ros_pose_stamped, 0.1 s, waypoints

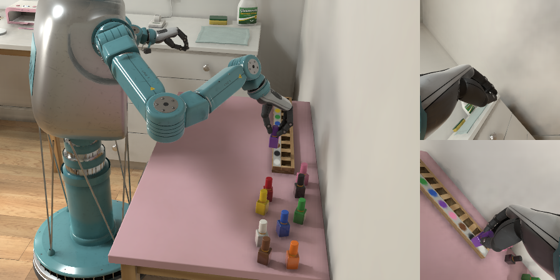R 511 -425 867, 0 0 -100, 96 -29 0, 10, tips 16 33 124, 21 59 125, 3 56 125. L 476 337 854, 71 1 -71, -71 -1 -71, 0, tips 14 -43 124, 21 -53 125, 4 -49 125. Base. Camera -112 -1529 1560, 31 81 -51, 94 -34 3
right_pose: {position: {x: 0.5113, y: -0.4251, z: 0.8673}, orientation: {x: 0.803, y: 0.596, z: 0.002, w: 0.000}}
right_gripper: {position: 0.0097}
right_thumb: {thumb_x: 0.0160, thumb_y: 0.0327, thumb_z: 0.1241}
right_index: {index_x: 0.0213, index_y: 0.0589, index_z: 0.1247}
right_middle: {middle_x: 0.0035, middle_y: 0.0559, middle_z: 0.1251}
left_pose: {position: {x: 0.4758, y: 0.3370, z: 0.8542}, orientation: {x: -0.658, y: 0.648, z: -0.269, w: 0.272}}
left_gripper: {position: 0.0000}
left_thumb: {thumb_x: 0.0141, thumb_y: -0.0429, thumb_z: 0.1236}
left_index: {index_x: 0.0211, index_y: -0.0527, index_z: 0.1250}
left_middle: {middle_x: 0.0040, middle_y: -0.0494, middle_z: 0.1249}
base: {forward: 0.0000, left: 0.0000, turn_left: 0.000}

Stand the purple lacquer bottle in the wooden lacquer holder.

right_pose: {position: {x: 0.5487, y: -0.3832, z: 0.8674}, orientation: {x: 0.788, y: 0.616, z: 0.002, w: 0.000}}
right_gripper: {position: 0.0000}
right_thumb: {thumb_x: 0.0159, thumb_y: 0.0428, thumb_z: 0.1211}
right_index: {index_x: 0.0204, index_y: 0.0530, index_z: 0.1229}
right_middle: {middle_x: 0.0046, middle_y: 0.0512, middle_z: 0.1234}
left_pose: {position: {x: 0.4760, y: 0.3370, z: 0.8535}, orientation: {x: -0.658, y: 0.648, z: -0.270, w: 0.272}}
left_thumb: {thumb_x: 0.0137, thumb_y: -0.0451, thumb_z: 0.1226}
left_index: {index_x: 0.0213, index_y: -0.0519, index_z: 0.1252}
left_middle: {middle_x: 0.0044, middle_y: -0.0479, middle_z: 0.1243}
base: {forward: 0.0001, left: 0.0008, turn_left: 0.001}
